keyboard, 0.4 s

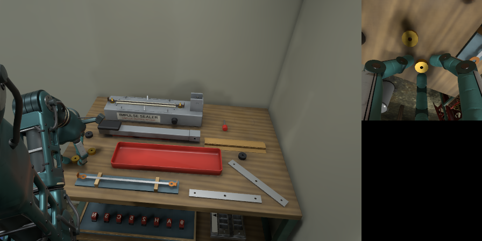R -289 556 502, 0 100 0, -13 0 -99, 30, tips 0 -24 152, 20 12 153, -20 12 153. Base. Camera 574, 2 63 78, 100 -4 0

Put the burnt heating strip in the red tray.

> d1 r14
